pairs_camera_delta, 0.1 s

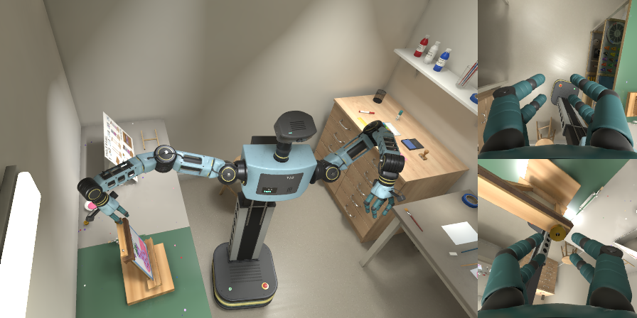R -501 235 1327, 17 57 81, -80 -40 45, 40, tips 18 -28 132, 19 28 131, -19 28 131, -19 -28 131. L 552 210 1275, -7 89 45, -90 13 -41, 36, tips 19 26 131, 19 -26 131, -19 -26 131, -19 26 131. Base. Camera 1589, 12 -70 -70

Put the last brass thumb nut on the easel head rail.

R: position x=-4 y=-19 z=-25 rotation rx=+0.2 ry=-0.1 rz=+0.0 grip=-1 thumb thumb_x=+0 thumb_y=+0 thumb_z=+0 index index_x=+0 index_y=+0 index_z=+0 middle middle_x=+0 middle_y=-1 middle_z=+0 ring ring_x=+0 ring_y=+0 ring_z=+0 | L: position x=+0 y=+0 z=+0 grip=+1 thumb thumb_x=+0 thumb_y=+0 thumb_z=+0 index index_x=+0 index_y=-1 index_z=+0 middle middle_x=+0 middle_y=+0 middle_z=+0 ring ring_x=+0 ring_y=+0 ring_z=+0 | base forward=+0 left=+0 turn_left=+0.0
